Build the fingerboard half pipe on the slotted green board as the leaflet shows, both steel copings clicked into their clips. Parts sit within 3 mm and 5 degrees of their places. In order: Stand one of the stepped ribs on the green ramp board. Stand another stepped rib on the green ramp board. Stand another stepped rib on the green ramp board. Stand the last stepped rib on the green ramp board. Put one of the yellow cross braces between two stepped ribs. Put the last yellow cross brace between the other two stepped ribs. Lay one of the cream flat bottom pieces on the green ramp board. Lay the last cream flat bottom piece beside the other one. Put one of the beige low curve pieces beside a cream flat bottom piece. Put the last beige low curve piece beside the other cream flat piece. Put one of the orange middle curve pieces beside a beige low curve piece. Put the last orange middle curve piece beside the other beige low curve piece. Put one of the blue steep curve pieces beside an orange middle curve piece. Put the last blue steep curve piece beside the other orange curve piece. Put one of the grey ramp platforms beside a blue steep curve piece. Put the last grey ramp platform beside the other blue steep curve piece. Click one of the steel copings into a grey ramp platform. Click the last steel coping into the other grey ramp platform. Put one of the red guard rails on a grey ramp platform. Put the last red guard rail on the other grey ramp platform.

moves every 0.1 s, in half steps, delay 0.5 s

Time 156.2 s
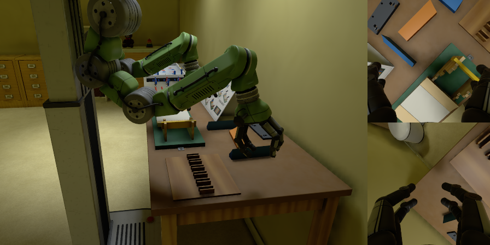C522 R554583417533594491424532556053t518466647i518535647m482534647r482466647e468558443 L517582516524596485440502420126t518596632i518404633m482404632r482596633e434551546

L497498497498482493500
hold
hold
hold
hold
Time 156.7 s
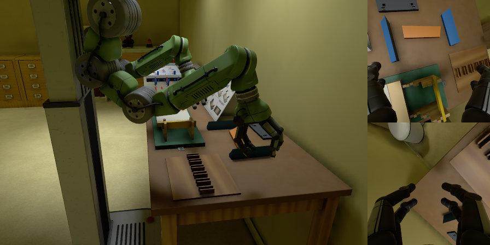C522 R554583417533594491424532556053t518466647i518535647m482534647r482466647e468558443 L517580507540588476492477403126t518596632i518404633m482404632r482596633e426553550

hold
R497498503 L499500501
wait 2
L497500500
hold
R497496500
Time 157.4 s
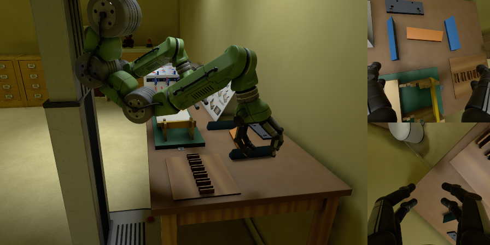C522 R554583418533594491424532556053t518466647i518535647m482534647r482466647e468558443 L517579506545587479499477403126t518596632i518404633m482404632r482596633e425554551

R497488500e496488502 L499490501e504506498
R499474501e500478500 L499474501e507496495
R499468501e501474499 L499466501e506482497
R500470500e500476500 L497470500e501476499
R497476500e500478500 L497476500e500476500
R497476500e497478500 L497476500e500478500
R497476500e497478500 L499476501e500478500
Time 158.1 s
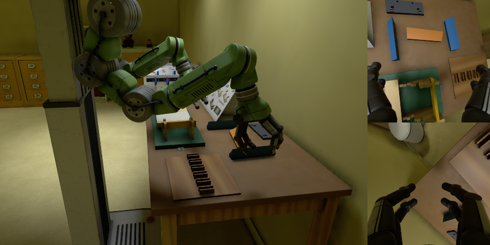C522 R554581418533594491424532556053t518466647i518535647m482534647r482466647e467557443 L517578506545587478499476403126t518596632i518404633m482404632r482596633e425554551

R497478500e497480500 L499478501e499478501
R499478501e499480501 L497480500e499478501
R500478500e500478500 L499478499e500478500
R500478500e499478501 L500478500e500478500
R497476500e497478500 L499476501e500478500
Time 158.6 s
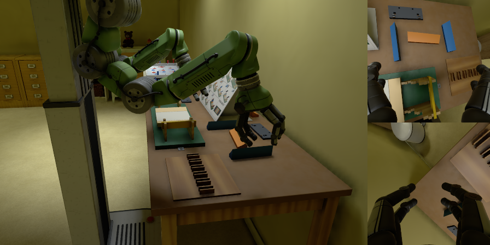C522 R554573418533594491424532556053t518466647i518535647m482534647r482466647e468550443 L517571506545587479499477403126t518596632i518404633m482404632r482596633e426549551

R497476500e497478500 L497476500e499478501
R497476500e499478501 L497476500e499478501
R499480501e497480500 L497482500e497480500
Re496486502 Le496484502
L499498501
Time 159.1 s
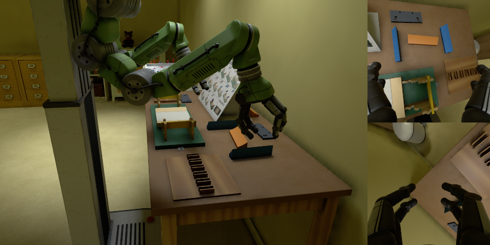C522 R554568418533594491424532556053t518466647i518535647m482534647r482466647e468544443 L517565506545587479499477403126t518596632i518404633m482404632r482596633e426542551

hold
hold
hold
R497498500 B498503500
B493514500
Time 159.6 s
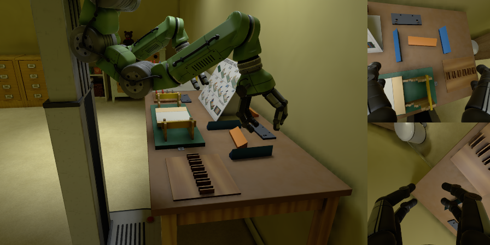C522 R554564418533594491424532556053t518466647i518535647m482534647r482466647e467539443 L517561506545587478499477403126t518596632i518404633m482404632r482596633e426537551

B487528500
B482539500
B480543500
B481540500
B487528500
hold
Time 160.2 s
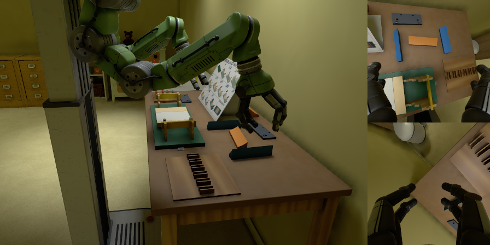C522 R553564419532594491424532557053t518466647i518535647m482534647r482466647e466539445 L516561507544587479499477403126t518596632i518404633m482404632r482596633e424537553

hold
hold
R507506493500500500500
hold
hold
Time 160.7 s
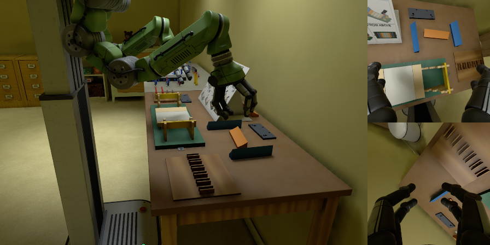C522 R539562440533594490424533556053t518466647i518535647m482534647r482466647e453539464 L502560529545586478499476403126t518596632i518404633m482404632r482596633e412537571

hold
hold
hold
hold
L519514488503500500500
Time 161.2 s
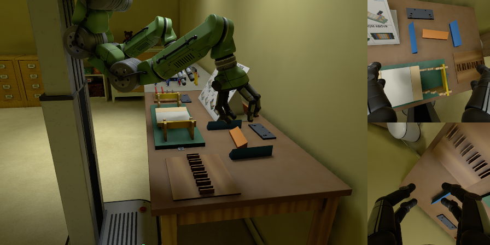C522 R542565436533594491424532556053t518466647i518535647m482534647r482466647e454539463 L505561525544587479499477403126t518596632i518404633m482404632r482596633e412537571

L539528481504500501500
L561544472509498502500
L578554463514498505500
L590558455517498505500
L596556452519496503500
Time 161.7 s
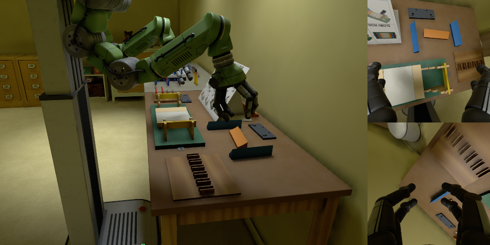C522 R541564438533594490424533556053t518466647i518535647m482534647r482466647e453539464 L504561527545587479499477403126t518596632i518404633m482404632r482596633e412537571

L596554452515496498500
L594554454511496491500
L590560455508498488500
L586566460508498488500
L576570464
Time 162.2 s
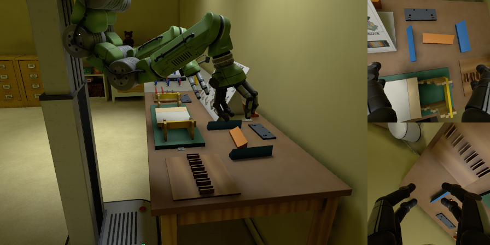C522 R541564438533594490424533556053t518466647i518535647m482534647r482466647e453539464 L521573519541590488501487401126t518596632i518404633m482404632r482596633e431539561

L561568469504500496500
L535550483
L510528495
L496512502
hold
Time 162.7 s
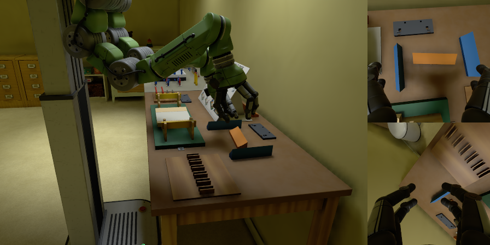C522 R541564438533594490424533556053t518466647i518535647m482534647r482466647e453539464 L547590506545589501504499400126t518596632i518404633m482404632r482596633e453538547

hold
L500500500
L500500500
hold
hold
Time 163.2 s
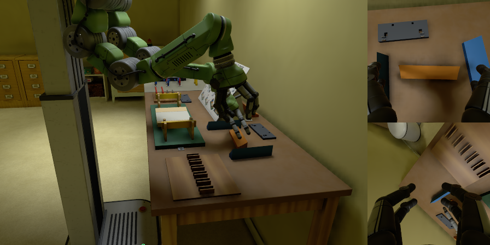C522 R541564438533594490424533556053t518466647i518535647m482534647r482466647e453539464 L556601502547588503504501400126t518596632i518404633m482404632r482596633e462537542

hold
L496496504
hold
hold
hold
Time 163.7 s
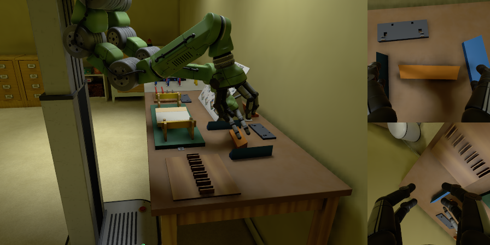C522 R541564438533594490424533556053t518466647i518535647m482534647r482466647e453539464 L556602502547588502504500400126t518596632i518404633m482404632r482596633e462538542

L500514500e506488497
L501528499e510490495
L501536499
L499540501
L499534501497500500500
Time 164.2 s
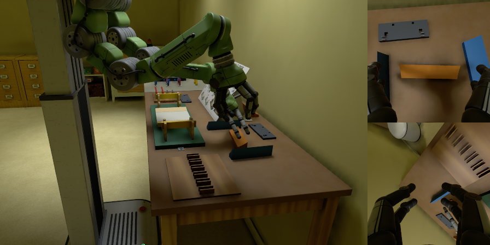C522 R541564438533594490424533556053t518466647i518535647m482534647r482466647e453539464 L556601502547588502504500400126t518596632i518404633m482404632r482596633e461538542

L499524501
L499514501
L496508502
hold
hold
